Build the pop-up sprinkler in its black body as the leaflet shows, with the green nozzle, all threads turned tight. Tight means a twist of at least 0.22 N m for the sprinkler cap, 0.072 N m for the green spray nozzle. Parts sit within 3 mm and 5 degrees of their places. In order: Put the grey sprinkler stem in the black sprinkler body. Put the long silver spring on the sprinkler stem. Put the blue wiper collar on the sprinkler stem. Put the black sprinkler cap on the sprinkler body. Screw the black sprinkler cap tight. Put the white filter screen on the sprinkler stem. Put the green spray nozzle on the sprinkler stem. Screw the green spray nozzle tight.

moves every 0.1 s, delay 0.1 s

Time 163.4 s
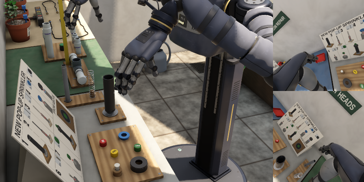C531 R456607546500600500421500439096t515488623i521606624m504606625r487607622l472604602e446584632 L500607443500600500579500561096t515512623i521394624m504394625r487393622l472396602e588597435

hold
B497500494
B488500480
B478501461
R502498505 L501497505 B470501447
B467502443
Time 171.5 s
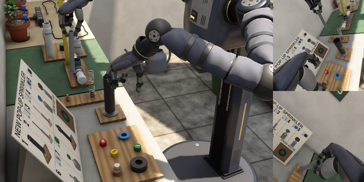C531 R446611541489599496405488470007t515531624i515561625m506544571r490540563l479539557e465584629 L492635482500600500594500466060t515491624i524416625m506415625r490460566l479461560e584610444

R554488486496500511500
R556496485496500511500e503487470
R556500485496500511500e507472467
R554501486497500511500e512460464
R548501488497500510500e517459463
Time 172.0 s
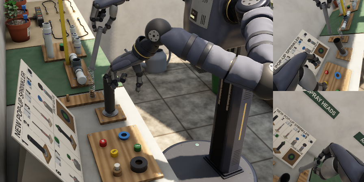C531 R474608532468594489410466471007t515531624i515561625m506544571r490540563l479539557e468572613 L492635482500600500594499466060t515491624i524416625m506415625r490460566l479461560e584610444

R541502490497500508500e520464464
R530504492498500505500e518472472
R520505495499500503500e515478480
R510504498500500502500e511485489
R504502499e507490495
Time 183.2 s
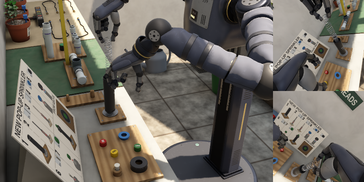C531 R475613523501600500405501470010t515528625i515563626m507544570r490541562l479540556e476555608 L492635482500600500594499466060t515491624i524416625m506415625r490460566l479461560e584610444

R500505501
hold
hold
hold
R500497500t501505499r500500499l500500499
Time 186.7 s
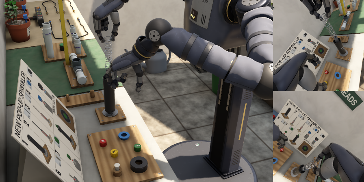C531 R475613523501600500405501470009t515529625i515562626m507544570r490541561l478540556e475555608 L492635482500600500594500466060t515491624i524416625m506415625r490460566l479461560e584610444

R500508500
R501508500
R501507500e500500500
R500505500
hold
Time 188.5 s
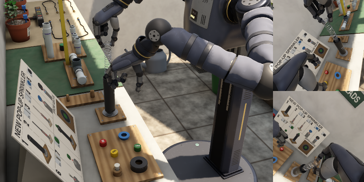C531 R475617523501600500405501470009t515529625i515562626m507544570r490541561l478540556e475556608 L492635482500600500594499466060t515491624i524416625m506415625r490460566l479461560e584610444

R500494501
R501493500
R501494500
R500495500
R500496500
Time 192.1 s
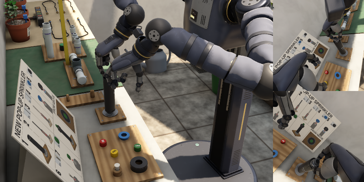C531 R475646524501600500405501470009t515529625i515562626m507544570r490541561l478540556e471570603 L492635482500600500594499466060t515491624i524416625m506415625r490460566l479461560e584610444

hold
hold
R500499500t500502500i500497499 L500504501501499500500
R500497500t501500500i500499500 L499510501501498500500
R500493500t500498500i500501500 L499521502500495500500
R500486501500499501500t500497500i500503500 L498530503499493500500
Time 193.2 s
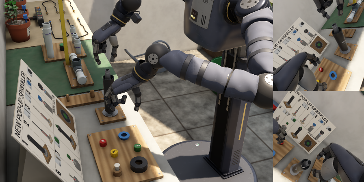C531 R470632532500600500409500459028t515517624i515576626m507544571r490541563l478540557e470563622 L490660485501600501599499484060t515491624i524416625m506415625r490460566l479461560e585621447

R473485544500483500500r500500502l500500501e502504569 L498535504499494500500
R473485544500482500500t500499500r500500502e507507568 L499524502
R474485544500483500500e512509564 L500515500
R474486544500483500500m500500501l501499501e515512559 L500507500500499501500
R474486543500483500500e517514552
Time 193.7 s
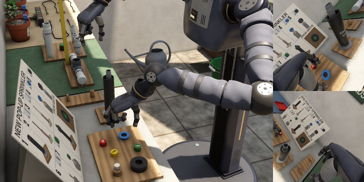C531 R456624556500600500426500433040t515509625i515584625m507544574r490540566l478540558e475567656 L489674486500600500600500491060t515491624i524416625m506415625r490460566l479461560e585626449

R476488539500484500500e516514541 L500499500500500500500
R480493533501487500500e513512529
R487501520501492500500
R495508508500496500500
R499508502
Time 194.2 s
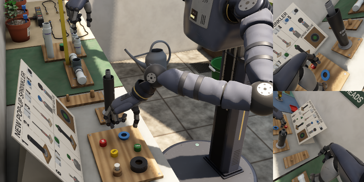C531 R446621572500600500442500418040t515509625i515584625m507544574r490540566l479539559e481573670 L489674486500600500600500492060t515491624i524416625m506415625r490460566l479461560e585626449

hold
hold
hold
L501505500t500495500i500505500m500505500
L500511499
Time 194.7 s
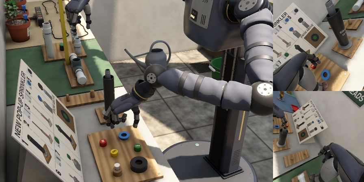C531 R446623572500600500443500418040t515509625i515584625m507544574r490540566l479539559e481573670 L489674486500600500600500492060t515491624i524416625m506416625r490460566l479461560e586626449

L500517500t500495500i500505500m500505500
L500519500t500496500i500505500m501505500
L500518500t500496500i500505500m501505500
L500514500t500496500i500505500m500505500
L500507499t500496500i500505500m500505500
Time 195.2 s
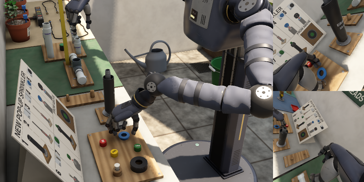C531 R446623572500600500443500418040t515509625i515584625m507544574r490540566l479539559e481573670 L489683486500600500600500492044t515483624i524425625m507424625r490460566l479461560e586630451

Lt500496500i500505500m500505500
L500500500t500496500i500505500m500505500
Lt500496500i500505500m500505500
Lt499500500i500505500m500502500
Lt500496499i500501499m500501499
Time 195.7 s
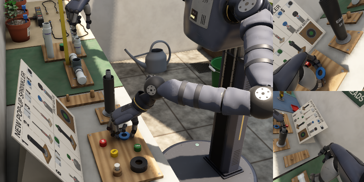C531 R446623572500600500443500418040t515509625i515584625m507544574r490540566l479539559e481573670 L489684486500600500600500492033t515480625i524432626m506431626r490460566l479461560e586630451

Lt501491498i499502499m500503498r500499498l500500498
Lt501486497i499504499m500505498r500500497l500500497
Lt501488498r500500497
L501499500i499506499r500500497l501500497
L501493500i499507498r500500497
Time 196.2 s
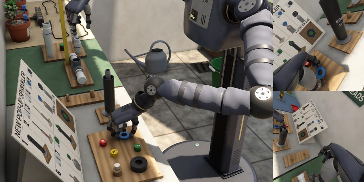C531 R446623572500600500443500418040t515509625i515584625m507544574r490540566l479539559e481573670 L489684486500600500600500492031t515477624i524431626m507431625r490460563l479461557e586630451

L500485501t501491499i499506499r500500497l501499498
L498472505t501493499i499505499m500504499r500499497l500500498
L496461509500499500500l500500498
L494453515500498500500i500504499r500499498l500499498
L492450520500497500500t500492498m500503499r500499498e477488498
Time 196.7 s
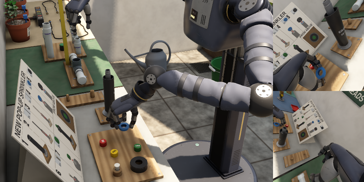C531 R446623572500600500443500418040t515509625i515584625m507544574r490540566l479539559e481573670 L488671489500600500600500493032t516478624i523432625m507432625r490459559l479460553e583626449

L491449522500497500500e472486500
L491450522500497500500t500491498i499505499r500499499l500499499
L491450523500497500500t500490498m500504499r500499499
L491452525500497499500
L488460532500496499500r499499499
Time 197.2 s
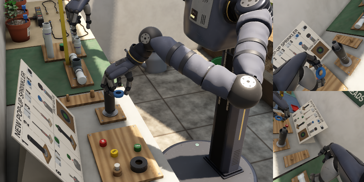C531 R446623572500600500443500418040t515509625i515584625m507544574r490540566l479539559e481573670 L483644501500600500600500499032t515478624i524432625m507431625r490458557l478458551e566619452

L484471540500495500500
L482484544500494500500
L484495542500494500500
L489504529500496500500
L495507515
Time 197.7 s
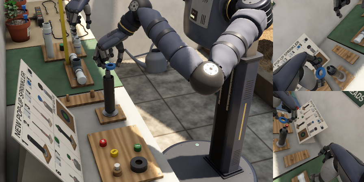C531 R446623573500600500443500418040t515509625i515584625m507544574r490540566l479539559e481573670 L476634521500600500600500508032t515478624i524432625m507431625r489457556l478458551e544617464

L499506504e497501503
L500502501e500498499
hold
hold
L499502500
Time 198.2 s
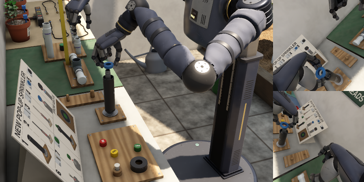C531 R446622572500600500443500418040t515509625i515584625m507544574r490540566l479539559e481573670 L475636524500600500600500509032t515478624i524432625m507431625r489457556l478458551e544617464

L499503499
L499506499
L499507500
L500508500
L500509500t502491499
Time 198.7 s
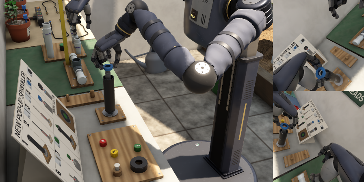C531 R446623572500600500443500418040t515509625i515584625m507544574r490540566l479539559e481573670 L474638524500600500600500509032t515478624i524432625m507431625r489457556l478458551e544619464

L500511500
L500513500
L500513499
L500512499
L501510500
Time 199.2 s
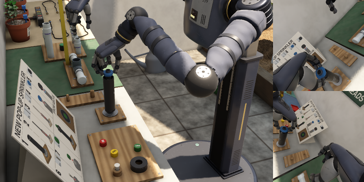C531 R446623572500600500443500418040t515509625i515584625m507544574r490540566l479539559e481573670 L474645523500600500600500509032t516478624i524432625m507432625r489457556l478458551e546622464

L500507500
L500503500
Lt500489498i499506499
Lt499488498
hold
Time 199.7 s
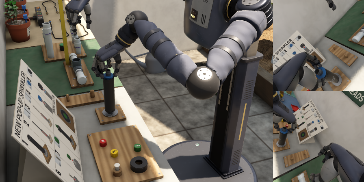C531 R446623572500600500443500418040t515509625i515584625m507544574r490540566l479539559e481573670 L474646523500600500600500509031t516478625i524432626m507432624r489457556l478458551e547623464

Lt500491498i500505499m500502500
Lt501497500i500501500m500501500
L501500500t501501500i500499500m500499500
L501495500t501502500i500498500m500498500
L501488498500499500500t500503500i500496500m500497500
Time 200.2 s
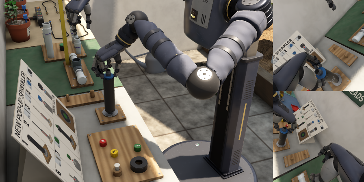C531 R446623572500600500443500418040t515509625i515584625m507544574r490540566l479539559e481573670 L474646523500600500600500509034t516480625i524431626m507431624r489457556l478458551e547622464

L504480490500496500500t500504500i500496500m500496500
L508478479500492500500t499511500i500487500m500488501r500501502l500501501
L513493466500488500500t499517500i500481500m500480501r500502506l501502505
L517511457500485500500t499513500r500501504l500501504e530502480
L519521453500483500500l500501502e536505480
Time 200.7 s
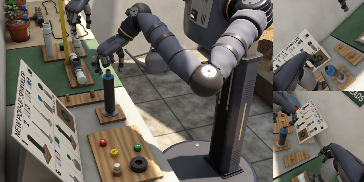C531 R446623573500600500443500418040t515509625i515584625m507544574r490540566l479539559e481573670 L478640513500600500597500522066t515494625i524413626m507414626r490459560l478460555e554620458

L519523453500483500500r500500502l500500502
L518522454500483500500l500500503
L518523454500483499500
L518523453500483499500r500500502l501500502
L518523453500483500500
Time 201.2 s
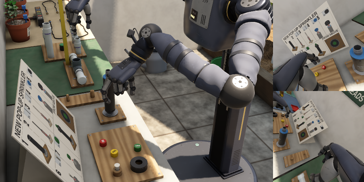C531 R446623572500600500443500418040t515509625i515584625m507544574r490540566l479539559e481573670 L488652487500600501586500552074t515498625i524409626m507409625r490459563l478460558e573623450

L518522453499483500500r500500502e531498492
L518522453499483500500l500501501e529496493
L517522454500483500500e527497495
L518523455500483500500r500501501e524498497
L516522459500485500500l501500500e519498498
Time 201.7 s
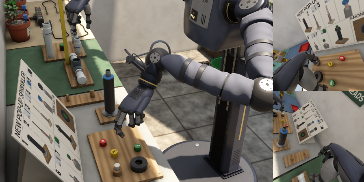C531 R446622572500600500443500418040t515509625i515584625m507544574r490540566l479539559e481573670 L497664462500600501565499576074t515498625i524409626m507409625r490459565l478461560e588622447

L513520466500488500500
L508518479499492500500
L503515492
L501508498
L500502500500500500500
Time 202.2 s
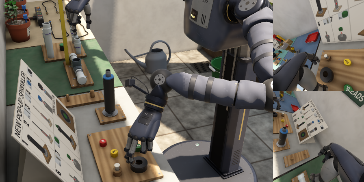C531 R446623572500600500443500418040t515509625i515584625m507544574r490540566l479539559e481573670 L501674450500600500553500585074t515498625i524409626m507409625r490460566l479461560e593623447

hold
hold
L500505501t500497500i500503500m500505500
L500511501
L500517501i500503500m500505500
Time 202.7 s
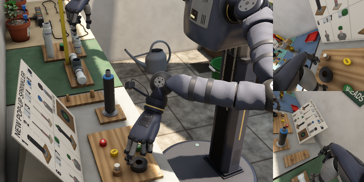C531 R446623572500600500443500418040t515509625i515584625m507544574r490540566l479539559e481573670 L501676450500600500553500585069t515496625i524411626m507412625r490460566l479461560e593624447

L499519501t500497500i500503500m500505500
L500518501i500503500m500505500
L500514500t500497500i500503500m500505500
L500507500t500497500i500504500m500505500
L500502500t500497500m500505500
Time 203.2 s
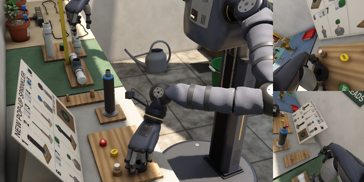C531 R446623572500600500443500418040t515509625i515584625m507544574r490540566l479539559e481573670 L501684450500600500553500585060t515492625i524416626m506420625r490460566l479461560e592627449

Lt500497500i500504500m500505500
Lt500497500i500504500m500505500
Lt500496500i500505500m500505500
Lt500501500i500506500m500501500
Li500506500
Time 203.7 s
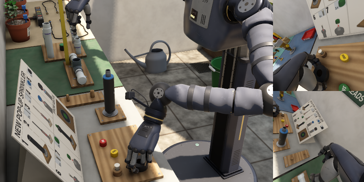C531 R446623572500600500443500418040t515509625i515584625m507544574r490540566l479539559e481573670 L501684450500600500553500585051t515490625i524423626m506425626r490460566l479461560e592627449

Li500506500
L500499500i500507500
L500493501t500497499i500502499m500502499
L499485503500499500500t501491500i499503499m500504499r500500499l500500499
L496475510500496500500t501485499i499504499m500506499r500500497l500500497
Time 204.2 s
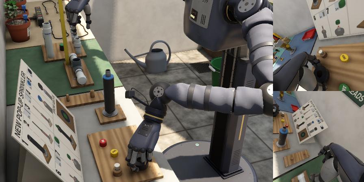C531 R446623572500600500443500418040t515509625i515584625m507544574r490540566l479539559e481573670 L501681451500600500553500585049t515491624i524427626m506427625r490460566l479461560e592626448

L492468520500492500500t501486499i499506499m500506499l501500497e479498500
L488465532500487500500t501485498i499509498m500508498r500500497
L485467539500484500500t501486499r500500497l501499497
L485472538500484499500
L488477532500486499500r500500497l500500498
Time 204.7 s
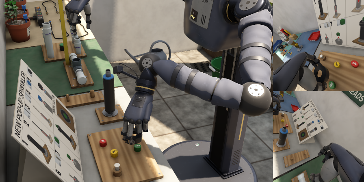C531 R446623572500600500443500418040t515509625i515584625m507544574r490540566l479539559e481573670 L495665467500600500532500595047t515490624i524428625m507428625r490460561l479460555e574629453

L489479529500488500500i499508499r500499497l500500498e461483506
L489479529500489500500e458451496
L489478529500488499500e456434496
L489477530501487499500r500499498l500499498e457436505
L486473535501485500500e455436516
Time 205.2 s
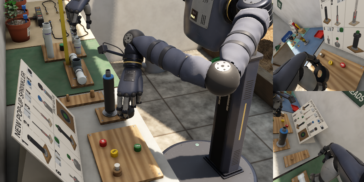C531 R446623572500600500443500418040t515509625i515584625m507544574r490540566l479539559e481573670 L490653482500600500510500600047t515490624i524428626m507428625r490459558l479460552e552606455

L485470540500483500500e453439527
L484467543500481500500r500499499l500499499e456444536
L483467545501481500500e461449542
L483472546501481499500e465459547
L482477548501480499500e468467552
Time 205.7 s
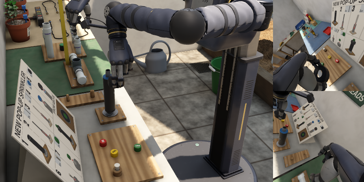C531 R446623572500600500443500418040t515509625i515584625m507544574r490540566l479539559e481573670 L481637505500600500476500597047t515490624i524428626m507428625r490458556l478458551e530578474

L483486546500481500500e473479550
L485495541500484500500e478490545
L490503528501489500500e485497532
L495506515501494500500e493498518
L498505504e497500507
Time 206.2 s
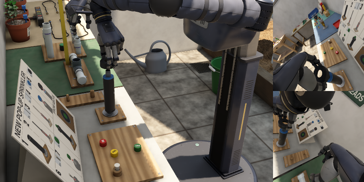C531 R446623573500600500443500418040t515509625i515584625m507544574r490540566l479539559e481573670 L475635524500600500453500588047t515490624i524428626m507428625r490458556l478458551e521572495

L500502500e500499501
hold
hold
L500501499
L501502497e502495499
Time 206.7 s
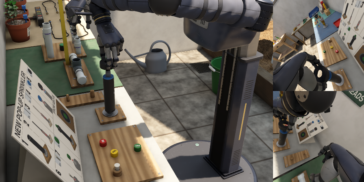C531 R446623572500600500443500418040t515509625i515584625m507544574r490540566l479539559e481573670 L475636523500600500452500588047t515490624i524428626m507428625r490458556l478458551e520572495

L502503496500499500500e502493500
L502503496e502493500
L501505498e501496501
L500508499e500498502
L500511500e499502502
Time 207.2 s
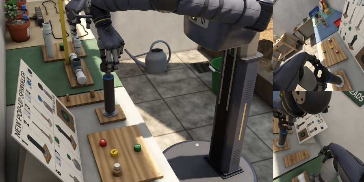C531 R446623572500600500443500418040t515509625i515584625m507544574r490540566l479539559e481573670 L475638522500600500452500588047t515490624i524428626m507428625r490458556l478458551e521569496

L500513501
L501514501e497512499
L500514501e497514498
L500511500e498509499
L500508500
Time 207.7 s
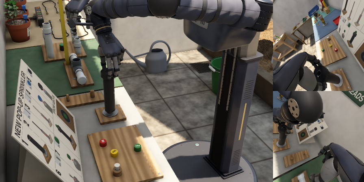C531 R446623572500600500443500418040t515509625i515584625m507544574r490540566l479539559e481573670 L475645522500600500452500587047t515490624i524428626m507428625r490458556l478458551e520574496

L501504500
hold
hold
L500501502500506500500
L499502503500514500500
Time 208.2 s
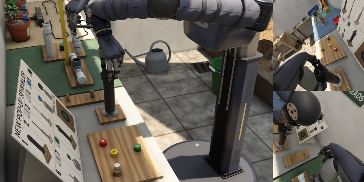C531 R446623572500600500443500418040t515509625i515584625m507544574r490540566l479539559e481573670 L475646522500600500454500589047t516490625i524428626m507428625r490458556l478458551e520574496

L499502503500524500500
L499502502500534500500
L500502502501543500500e511485484
L500502502501550500500t499486498m499508498r499499500
L501502502500553500500
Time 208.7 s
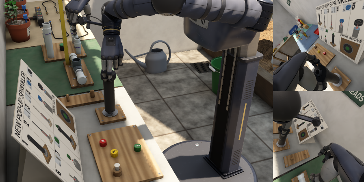C531 R446623572500600500443500418040t515509625i515584625m507544574r490540566l479539559e481573670 L474646522500600500517500599047t516489624i524427626m506427625r490458556l478458551e524568489

L501502502500553500500e521489471
L502502503500553499500
L502502502500553499500t498487499e528494465
L503502502501553500500
L503502502501553500500e532501465
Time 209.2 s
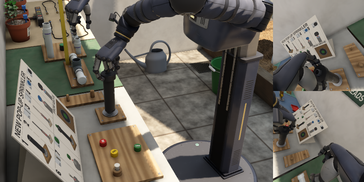C531 R446623572501600500443500418040t515509625i515584625m507544574r490540566l479539559e481573670 L474646523500600500590500543047t516488624i524427626m506427625r489457556l478458551e537565472

L504502501501551499500
L504502501500549499500e524500479
L504502500500542500500e516492491
L504502499501534500500e510489497
L503502499501529499500e505496498
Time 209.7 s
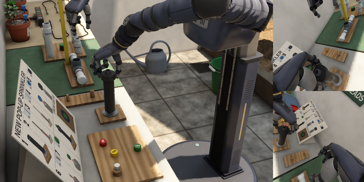C531 R446623573501600500443500418040t515509625i515584625m507544574r490540566l479539559e481573671 L474646524500600500593500465047t514487624i524426626m506426625r489457556l478458551e547562463

L503502499500528499500t499489499i499511498m500511497e504515490
L502502499500528500500e505537482
L502502498500529500500e505551480
L503501498500530500500e503553485
L502502498500533499500t501488499e496555494
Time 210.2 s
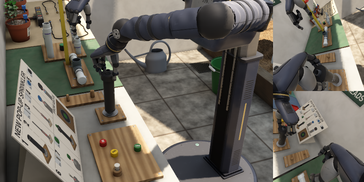C531 R446623572500600500443500418040t515509625i515584625m507544574r490540566l479539559e481573671 L474647524499600500564500423047t513488624i524427626m506426625r489457556l478458551e549580456

L502502497500541499500
L502502497500548499500
L501502497500552500500
L500501497500553500500
L500501497500553500500e463505537
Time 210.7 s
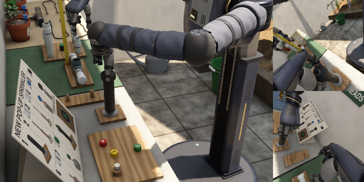C531 R446623573500600500443500418040t515509625i515584625m507544574r490540566l479539559e481573670 L475647524500600500484500401047t515488624i524427626m506427625r489457556l478458551e537596465

L499502497499552500500e465496540
L499501497499552500500
L498501498499553500500e470493544
L498501498499553500500
L497501499499549500500e480487536
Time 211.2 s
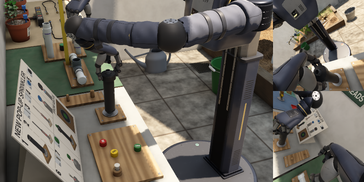C531 R447623572500600500443500418040t515509625i515584625m507544574r490540566l479539559e481574670 L475647524499600500410500456047t515488624i524427626m506427625r489457556l478458551e522594486

L497501499499540500500e487484528
L497501499499528500500
L497501500500515500500
L497501500
hold
